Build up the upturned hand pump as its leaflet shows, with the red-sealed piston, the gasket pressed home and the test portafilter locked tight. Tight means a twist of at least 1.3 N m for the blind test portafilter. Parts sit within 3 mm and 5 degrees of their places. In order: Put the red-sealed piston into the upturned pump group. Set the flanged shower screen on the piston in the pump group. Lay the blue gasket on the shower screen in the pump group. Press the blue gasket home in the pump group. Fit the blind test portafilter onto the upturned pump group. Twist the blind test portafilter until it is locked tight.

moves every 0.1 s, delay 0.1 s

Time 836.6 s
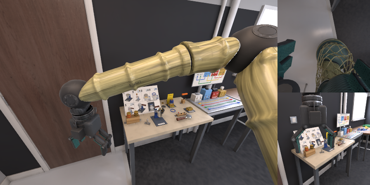C525 R457589315500600500597500476112e573502318

hold
B504500505
B516500517
B530501532
R499502504 B543502545
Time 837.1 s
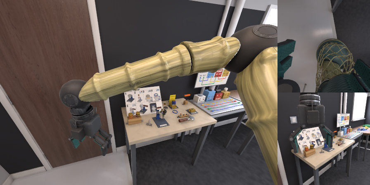C525 R457589315500600500597500476112e574502315

B551502553
B556503558
B556503560
B551503553
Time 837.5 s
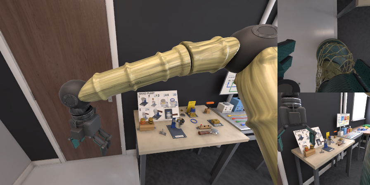C525 R456589315500600500597500476112e572502318

B542502543
B530501529
B514500513
R501499498
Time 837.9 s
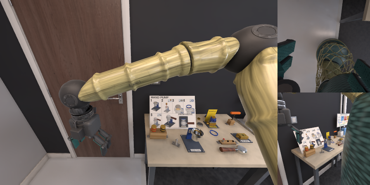C525 R456589315500600499597499476112e573502317

hold
hold
hold
R500500500
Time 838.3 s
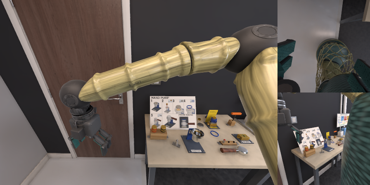C525 R457589315500600499597499476112e573502318

hold
hold
hold
R508503509500500500460
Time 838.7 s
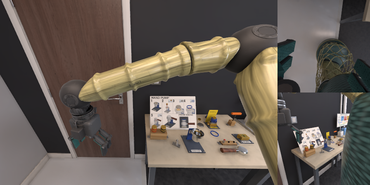C525 R457589315500600500597500476112e573502318

R518506519500500500460
R528509530500500500460
R534511536500500500462
R536512540
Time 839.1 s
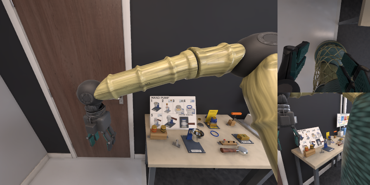C525 R468593327500600499597500476057e584507320

R536512540
R537513540e532514499
R537514540
R537514539
